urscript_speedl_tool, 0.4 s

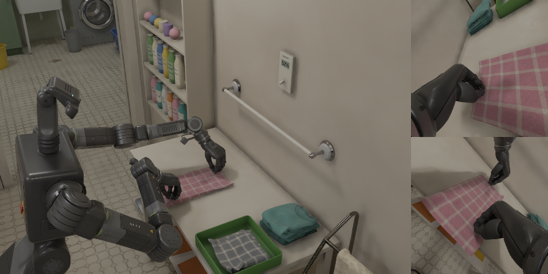R -173 1075 1378, 4 100 3, 75 -5 65, 0, tips 15 41 124, 21 51 126, 4 50 125, -12 51 122, -28 53 109. L 15 1075 1549, 5 100 -3, -82 5 56, 0, tips 15 -42 124, 21 -51 125, 4 -51 125, -12 -51 122, -28 -53 109. Base. Camera 1841, -1 50 86, 100 2 0

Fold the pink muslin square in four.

speedl(in_tool([-0.001, 0.001, 0.003, 0.01, 0.00, 0.00]), a=5) # right
rq_move(255) # right
set_thumb([0.001, -0.003, 0.004]) # right
set_index([-0.002, 0.003, 0.002]) # right
set_middle([0.003, 0.002, 0.000]) # right
set_ring([0.000, 0.000, 0.000]) # right
set_little([0.000, 0.000, 0.000]) # right
speedl(in_tool([0.000, 0.002, 0.003, 0.00, 0.00, 0.00]), a=5) # left
rq_move(255) # left
set_thumb([-0.002, 0.021, 0.010]) # left
set_index([0.002, -0.011, 0.005]) # left
set_middle([0.000, -0.004, 0.004]) # left
set_ring([0.000, 0.000, 0.000]) # left
set_little([0.000, 0.000, 0.000]) # left
set_base([0.000, 0.000, 0.000])
